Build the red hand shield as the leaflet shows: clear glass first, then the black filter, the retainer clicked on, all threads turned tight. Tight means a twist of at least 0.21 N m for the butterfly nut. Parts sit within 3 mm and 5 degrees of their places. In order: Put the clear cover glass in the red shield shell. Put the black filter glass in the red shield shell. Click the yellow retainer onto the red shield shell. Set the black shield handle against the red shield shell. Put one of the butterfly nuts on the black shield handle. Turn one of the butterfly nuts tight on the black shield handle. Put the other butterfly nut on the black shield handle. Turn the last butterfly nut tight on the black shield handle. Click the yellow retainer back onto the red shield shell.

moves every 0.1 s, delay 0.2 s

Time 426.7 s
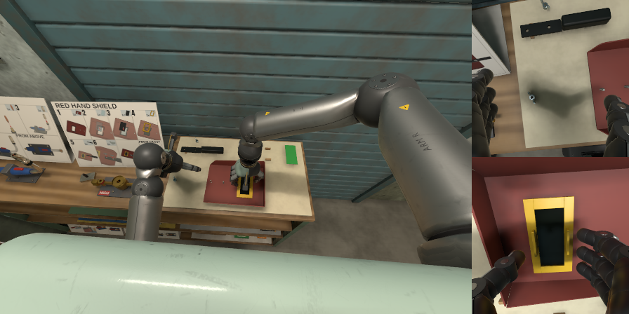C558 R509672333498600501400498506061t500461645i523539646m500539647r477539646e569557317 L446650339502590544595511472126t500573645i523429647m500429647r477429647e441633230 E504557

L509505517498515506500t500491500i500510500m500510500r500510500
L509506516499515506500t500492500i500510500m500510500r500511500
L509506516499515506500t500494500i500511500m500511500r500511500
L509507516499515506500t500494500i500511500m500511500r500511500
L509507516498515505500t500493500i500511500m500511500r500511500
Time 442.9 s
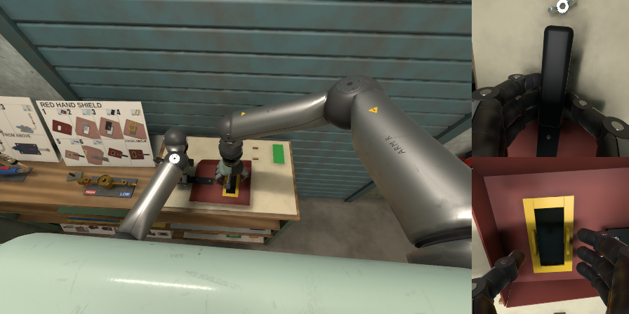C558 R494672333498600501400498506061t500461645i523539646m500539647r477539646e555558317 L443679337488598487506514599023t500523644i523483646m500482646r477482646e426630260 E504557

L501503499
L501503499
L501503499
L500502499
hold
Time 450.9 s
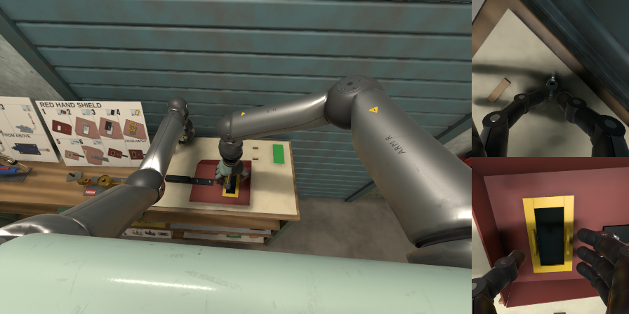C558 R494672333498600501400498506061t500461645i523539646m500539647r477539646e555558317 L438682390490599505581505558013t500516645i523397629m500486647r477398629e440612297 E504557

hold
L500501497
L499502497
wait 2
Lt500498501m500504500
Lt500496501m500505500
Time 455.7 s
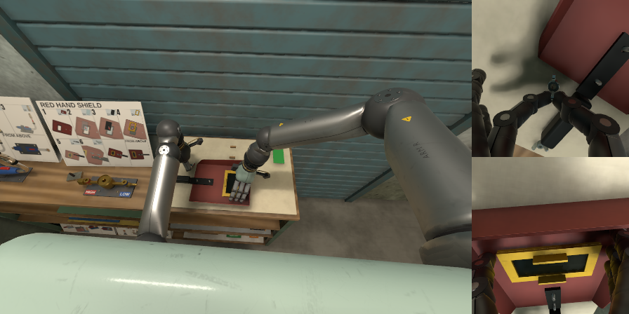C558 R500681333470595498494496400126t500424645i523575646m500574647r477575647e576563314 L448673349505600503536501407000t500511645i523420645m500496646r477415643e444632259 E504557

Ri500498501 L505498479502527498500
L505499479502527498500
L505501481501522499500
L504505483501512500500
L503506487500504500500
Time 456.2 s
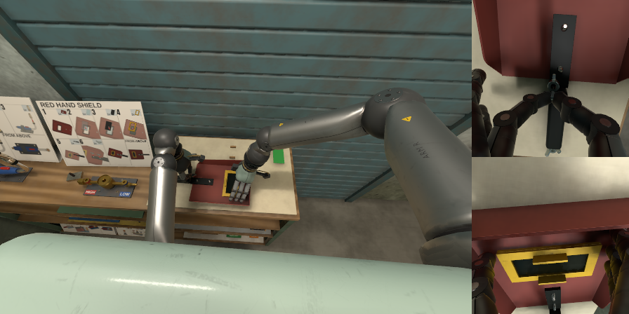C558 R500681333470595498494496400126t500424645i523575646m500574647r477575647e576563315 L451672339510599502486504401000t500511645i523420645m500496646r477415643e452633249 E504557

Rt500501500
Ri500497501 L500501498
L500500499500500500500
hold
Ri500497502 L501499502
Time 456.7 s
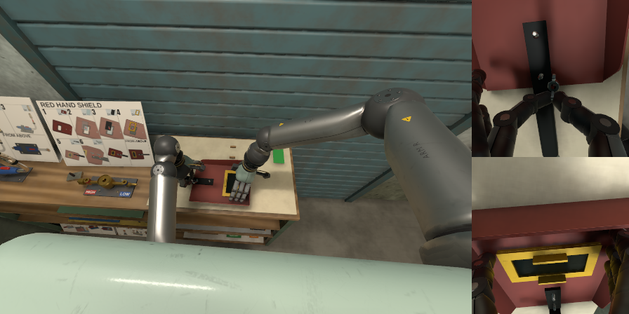C558 R500681333470595498494496400126t500424645i523575646m500574647r477575647e576563315 L452674334510599502475504403000t500511645i523420645m500496646r477415643e453633245 E504557

L503500507500500499500
L505501509
Rt500501501 L505502508
L504503505
L502503502
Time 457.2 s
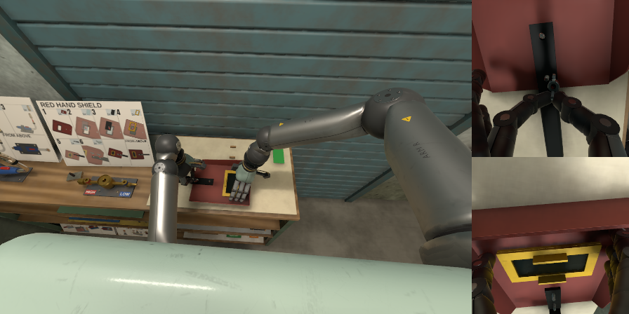C558 R500681333470595498494496400126t500424644i523575647m500574647r477575647e576563315 L453675336511599501475504403000t500511645i523420645m500496646r477415643e454633247 E504557

L500503500
Ri500497501 L499502499
L499502499
L499502500
L499502500
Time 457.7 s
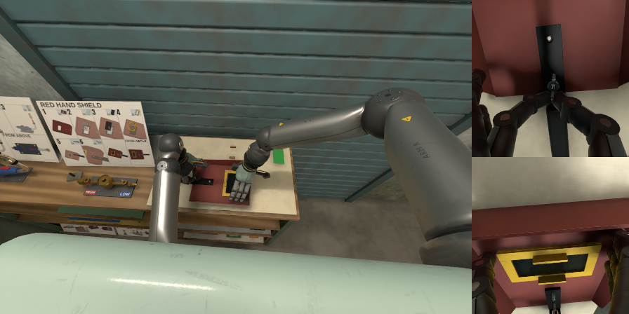C558 R500681333470595498494496400126t500424645i523574647m500574647r477575647e576563315 L454676338511599502475504403000t500511645i523420645m500496646r477415643e453633248 E504557

Rt500502501 L500502499
Ri500496501
Rt500502500i500496500
hold
hold
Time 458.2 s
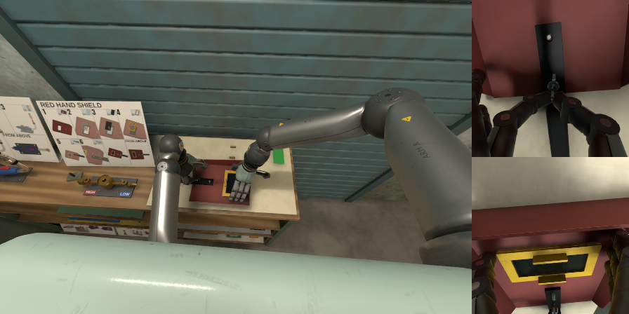C558 R500681333470595498494496400126t500424645i523574647m500574647r477575647e576563315 L454678338511599502475504403000t500511645i523420645m500496646r477415643e453633248 E504557

Ri500497501 L500501499
L500502499t500487495i500501500m500520489
Ri500497502
L500501499
Rt500502501 Li500501500e494501501
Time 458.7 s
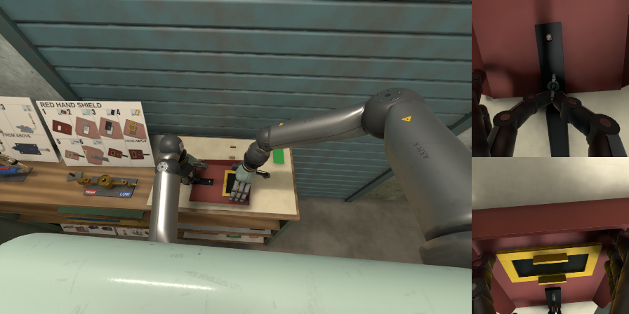C558 R500681333470595498494496400126t500424644i523574646m500574647r477575647e576563315 L454678338511599502475504403000t500511645i523421645m500496646r477415643e453633248 E504557

Le490501501
hold
Le490501503
L500499499502500500500t500492497m500512494r500497498
Rt500501501i500498501 L500499499506500499500t500499499m500502499r500499500
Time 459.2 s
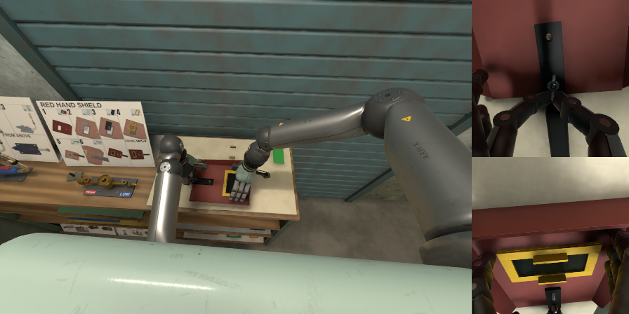C558 R500681333470595498494496400126t500424645i523574647m500574647r477575647e576563315 L454679338511599502475505403000t500511645i523422645m500496646r477415643e451633247 E504557

L500498499510500498500t500501500m500499500
L501498499511500497500
Rt500501501 L501498499510500498500t500500499m500499500
Lt500500499r500501501
Lt500503500i500497499m500495500r500499499
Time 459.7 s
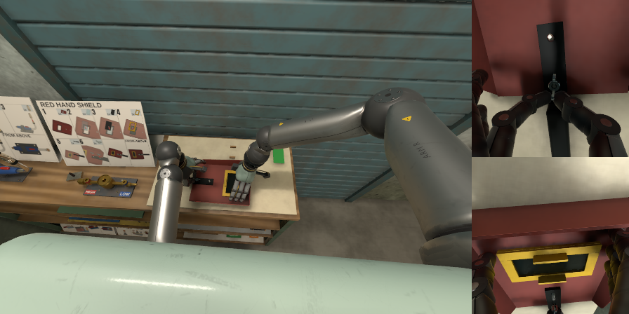C558 R500681333470595498494496400126t500424645i523574647m500574647r477575647e576563315 L454678338514598513475517405001t500513646i523422645m500494647r477415643e453633241 E504557

Lt500507499i500488494m500490500r500491494
Lt500511499i500486492m500488500r500493495
Lt500512499i500486492m500487500r500487490
Ri500499501 Lt500511500i500487491m500488500r500492494
Rt500501500 Lt500509500i500490492m500490500r500490492
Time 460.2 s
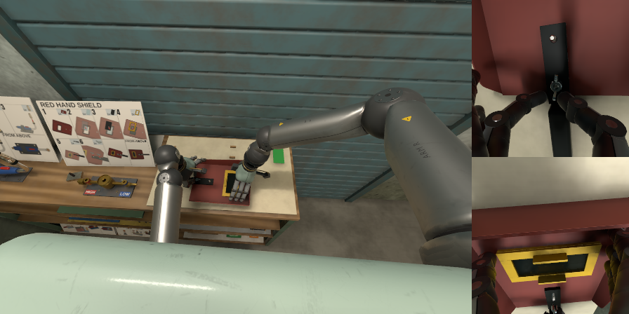C558 R500681333470595498494496400126t500425646i523574647m500574647r477575647e576563315 L454678338515597518475521405015t500519645i523413640m500486647r477411640e454633239 E504557

R501503499 Lt500504500m500493500r500493494
R501505498 Lt500501500i500497498
R501506498 Li500495495
R501507498 Li500496496
Li500497497
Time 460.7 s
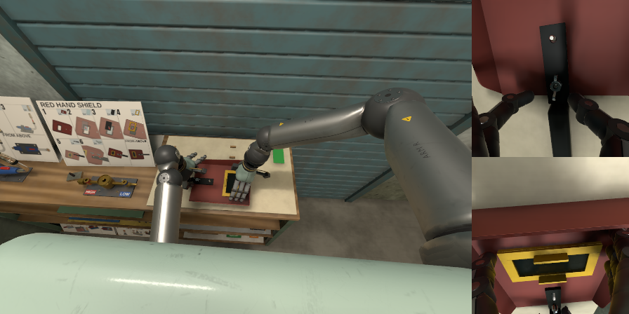C558 R500681334470595498494496400126t500425645i523575647m500574647r477575647e576563315 L454678338515597518475521405040t500530645i523402634m500473647r477399630e454633239 E504557

Li500498498
Ri500497500
Rt500500499
hold
R501507498i500496501
Ri500496502 L499499501
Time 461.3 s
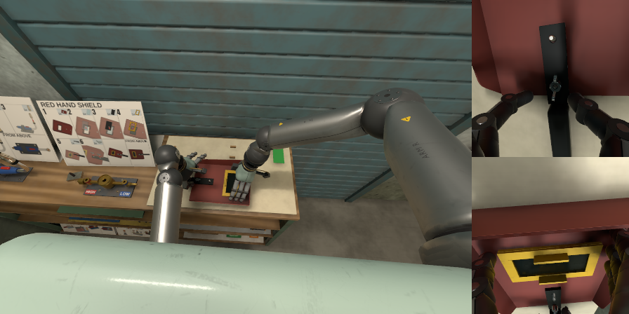C558 R500681334470596498494496400126t500425645i523575646m500574647r477575647e576563315 L454678338515597518475521405040t500530645i523398629m500472647r477398629e454633239 E504557

Rt500501501i500495502 L498499510500501500500
L499498521
Ri500495503 L504498524
R501507498 L509499519
Ri500494503 L515499511
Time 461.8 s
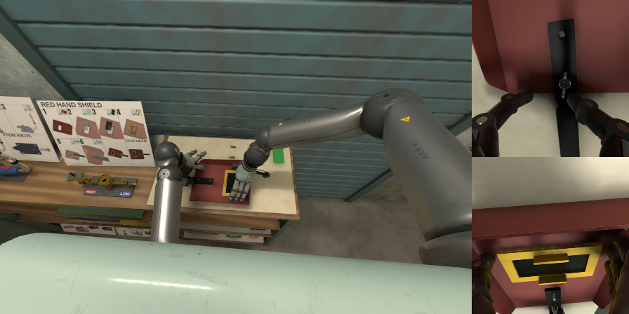C558 R500681334470595498494496400126t500424644i523575646m500574647r477575647e576564315 L454678343515597518475521406040t500530645i523398629m500472647r477398629e454633244 E504557

R501508497 L518499503
R501507497t500502502 L519499494t500497500
L517500487
L512501481t500498500
Ri500493503 L504501478
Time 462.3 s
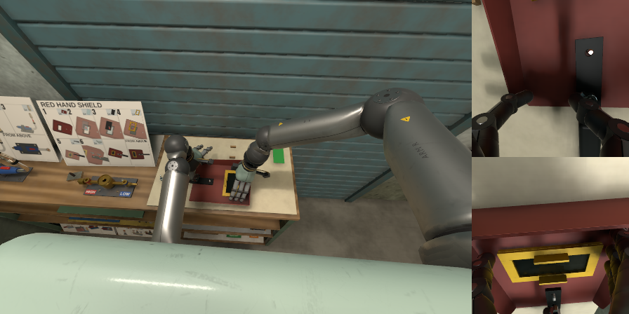C558 R500681334471596498494496400126t500423645i523575646m500574647r477575647e576563315 L461677348515597518474521406040t500530645i523398629m500472647r477398629e453633248 E504557

L494501480t500503501
L486501486t500504501
Rt500502500 L482501495t500505501
Ri500492502 L480500503
Rt500503500 L484499512t500504500
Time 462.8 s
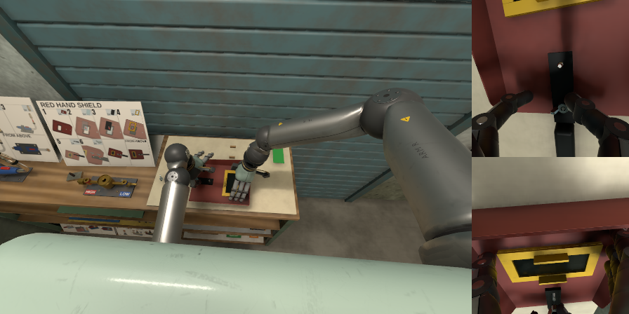C558 R500681334470595498494496400126t500424645i523575647m500574647r477575647e575563315 L461677339515597518475521406037t500526645i523398629m500472647r477398629e453633240 E504557

L489499517t500503500
Rt500504501 L497499519
L504500517t500499499
Rt500505502 L513500512t500497499
Ri500491504 L518499505t500495499
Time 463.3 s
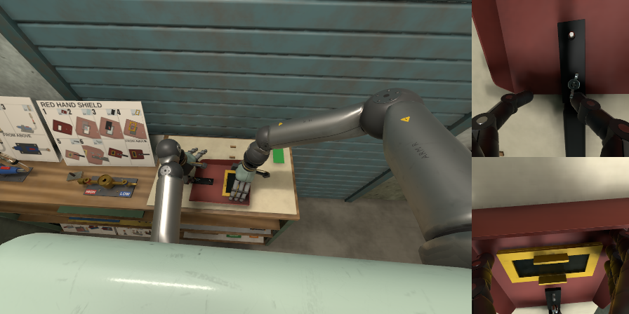C558 R500681334470596498494496400126t500423644i523575646m500574647r477575647e576564315 L454678345515597518475521406044t500534646i523398629m500472647r477398629e454633246 E504557

R501507497 L519499496t500494499
Rt500506503i500490504 L519500488
L513500482t500497500
L506501478
Rt500506503i500489504 L496502480t500502501
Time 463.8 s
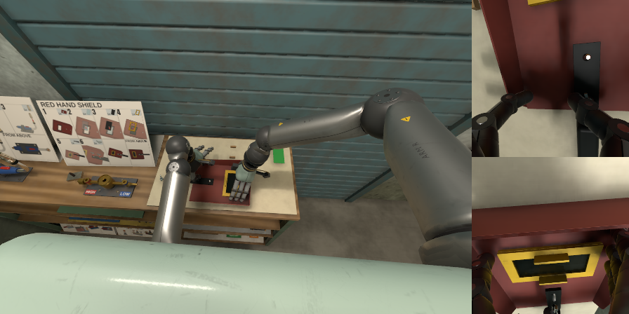C558 R500681334471596498494496400126t500423644i523575646m500574647r477575647e576563315 L462677346515597518474521406039t500528644i523398629m500472647r477398629e453633247 E504557

L489502484t500504501
L483501492t500505502
Rt500507503i500489504 L480500501t500505501
L483499510t500505501
Ri500488504 L488500516
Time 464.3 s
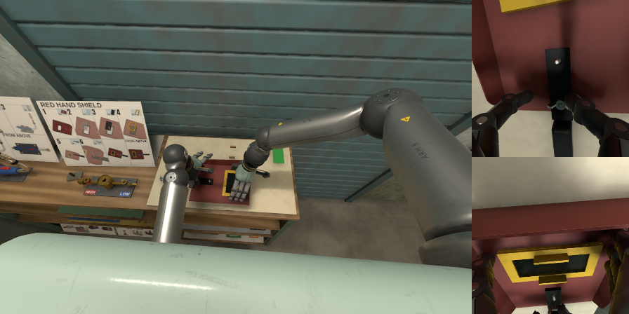C558 R500681334470595498494496400126t500423645i523575646m500574647r477575647e575563315 L459678339515597518475521406037t500527644i523398629m500472647r477398629e453633239 E504557

L495500518t500502500
L503500518
Rt500508503 L511500513t500498500
L517500507t500496500
Ri500487505 L519500498t500495500
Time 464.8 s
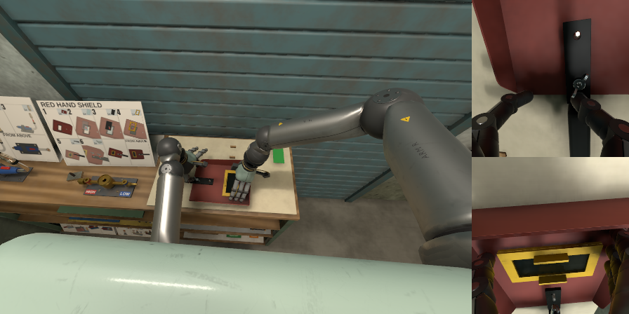C558 R500681334471596498494496400126t500423645i523575646m500574647r477575647e576563315 L455678346515597517475521406045t500534646i523398629m500472647r477398629e454633248 E504557

L520500489t500495499
Rt500508503 L515500482t500497499
L509501479
Ri500486505 L498502480
R501508497t500508503 L490501483t500504501
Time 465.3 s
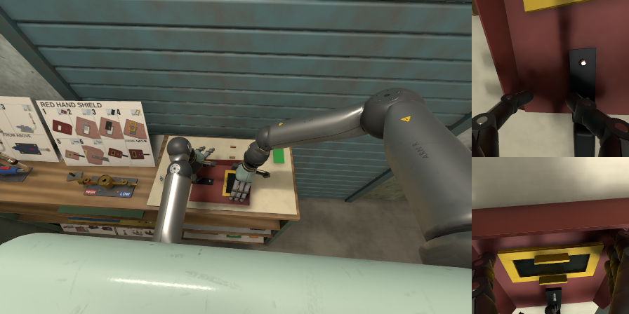C558 R500681334471596498494496400126t500424645i523576646m500574647r477575647e576563315 L463677345515597518474521406037t500527644i523398629m500472647r477398629e453633245 E504557

Ri500485504 L483501491
L481500499t500505501
Rt500509503 L483500508t500505501
L486500515
Ri500484505 L493500519
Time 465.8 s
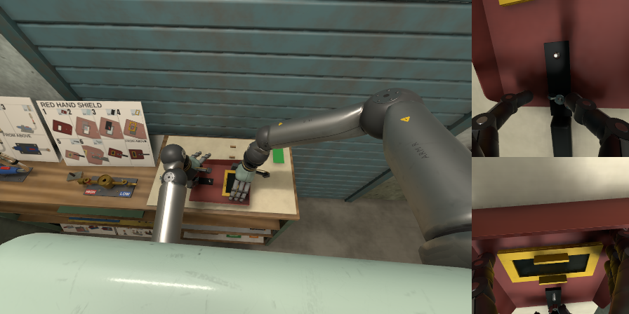C558 R500681334470595498494496400126t500424645i523575646m500574647r477575647e575563315 L458678339515597518475521406038t500528645i523398629m500472647r477398629e454633240 E504557

L501500519
L510500515t500498500
Rt500510503 L517500509t500497500
Ri500483505 L520500500t500496500
L520501491t500495499
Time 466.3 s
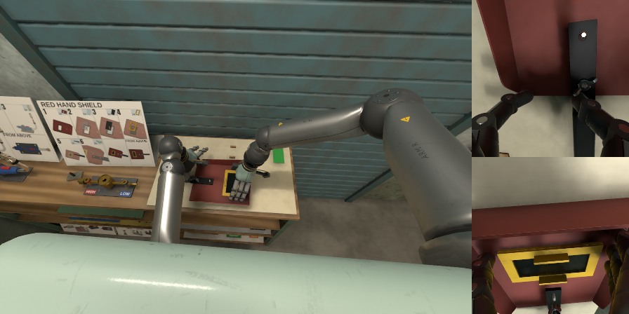C558 R500681334471596498494496400126t500424644i523575646m500574647r477575647e576563315 L456678348515597517475521406044t500534645i523398629m500472647r477398629e454633249 E504557

R501507497t500510504 L516500483t500496499
Ri500482506 L510500479
L501501479
Rt500511504i500482506 L492501482t500503501
Ri500481506 L485501490t500505501
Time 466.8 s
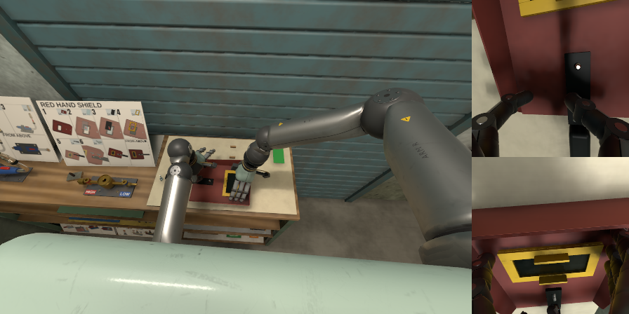C558 R500681334471596498494496400126t500424644i523575646m500574647r477575647e576563315 L463677343515597518474521406036t500525644i523398629m500472647r477398629e453633244 E504557

L481501498t500505501
L483501507t500506501
L487500513
Rt500511505 L493499511
hold
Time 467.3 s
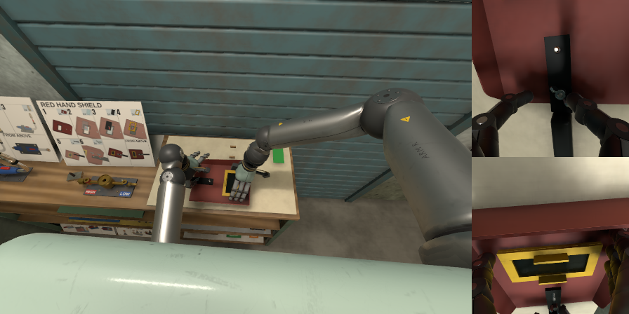C558 R500681334470595498494496400126t500424644i523575646m500574647r477575647e576563315 L456678340515597518475521406040t500530645i523398629m500472647r477398629e454633241 E504557

Lt500497500
Lt500495500
Lt500494499
L501498498t500493499
Rt500510503i500481506 L501496495t500497499m500502500e496501496
L501492496t500499499m500505500e495501498
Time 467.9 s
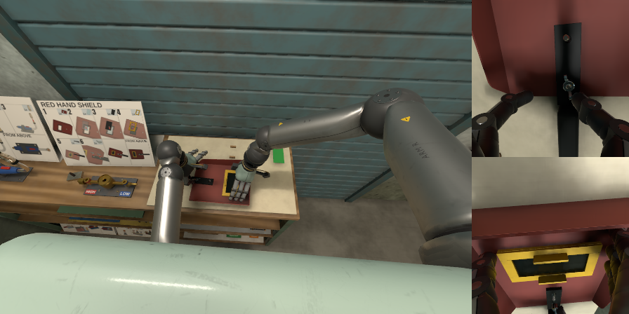C558 R500681334470596498494496400126t500425646i523574647m500574647r477575647e576563315 L455678343515597517475521405045t500535646i523398629m500472647r477398629e454633244 E504557

L501489497500501500500t500494498i500501501m500508498r500501501e495500501
L501492497500503501500t500485496i500503503m500520493r500504504
Rt500509503i500481505 L501497496500504503500t500475492i500505504m500532485r500506505
L501500496500505504500t500501501i500499499m500497502r500499499
L500500496500506503500t500505503m500490506
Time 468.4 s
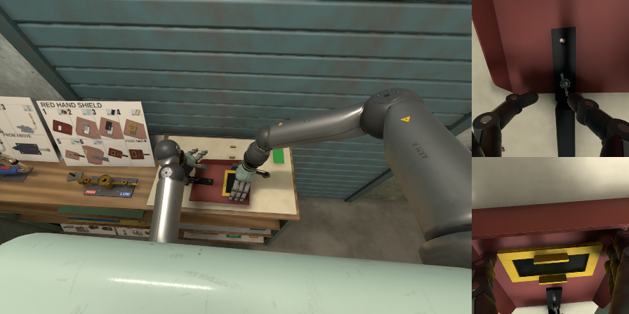C558 R500681334470596498494496400126t500425645i523575647m500574647r477575647e576563315 L455674341515597518473521406028t500527644i523398630m500481644r477399630e452633242 E504557

Ri500481505 L500500496500506503500t500506504m500489508
L501500496500506503500t500499502m500499503
L501500496501505503500m500503501
L500500496500505503500t500496500m500505500
L500500497500504502500t500495500m500505500
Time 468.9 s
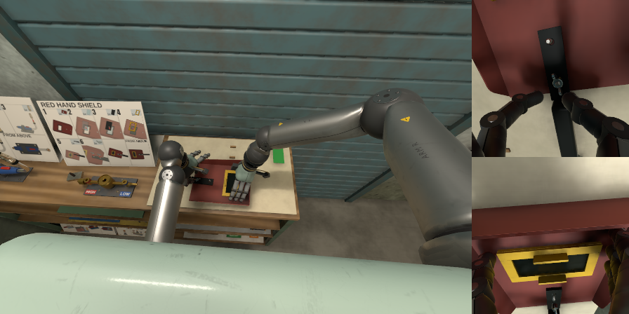C558 R500681334470596498494496400126t500424645i523574647m500574647r477575647e576564315 L455674339510598517462519410020t500523645i523398629m500485646r477398630e447634241 E504557

Lt500495500m500505500
Lt500495500m500505500
Lt500495500m500505500
L500500499t500495500m500505500
Lt500495500
